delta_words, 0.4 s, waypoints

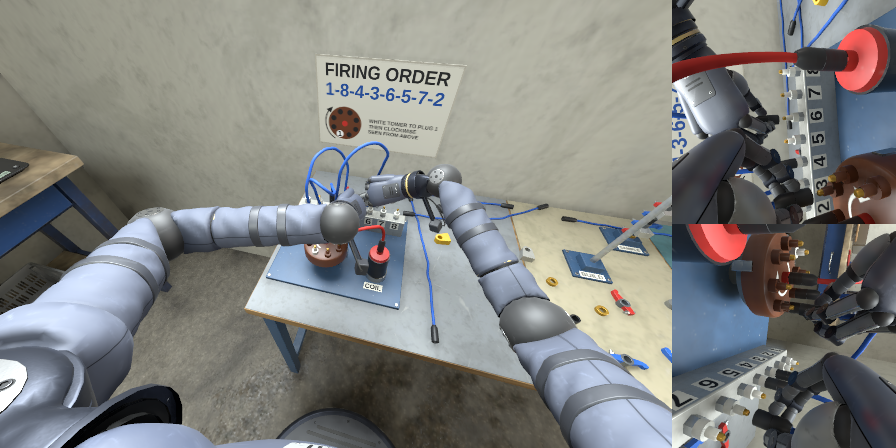R 104 490 555, -16 63 76, -96 7 -26, 10, tips 16 32 125, 24 58 125, 7 57 125, -10 43 56, -22 42 51. L 4 481 463, -46 71 54, -79 -4 -62, 10, tips 15 -33 124, 24 -58 126, 6 -59 125, -10 -43 56, -22 -42 51. Base. Camera 639, 0 74 67, 100 0 0

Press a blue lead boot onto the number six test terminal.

R right 1 down 15 near 2 tipright 2 close 10t501519494i499493498m499492496r500500500l500500500 L down 16 near 1 tipaway 0 close 10t502482494i498510497m500508496r500500500l501500500 B500500500
